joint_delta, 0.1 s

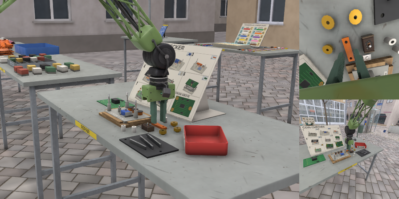R joints 4 46 94 0 40 -95, 919 -63 865, 0 0 -100, -100 -1 0, 27. Torso joints 603. Base. Camera 264 -1069 1245, 51 83 -24, 85 -52 0

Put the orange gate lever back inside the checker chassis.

R499505501500494501500
